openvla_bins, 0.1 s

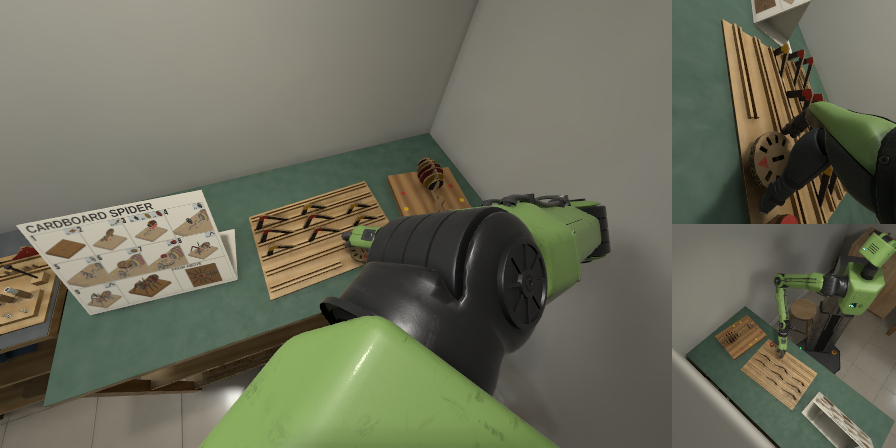R 84 75 816, 11 31 94, -92 -32 22, 94, tips 15 -9 124, 23 98 127, 6 103 126, -10 41 66. Base. Head -52 58. Camera 784, 0 -53 -85

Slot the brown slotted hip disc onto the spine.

128 130 130 128 128 128 250 128 128 128 128 128 128 128 128 128 128 128 128 128 128 128 128 128
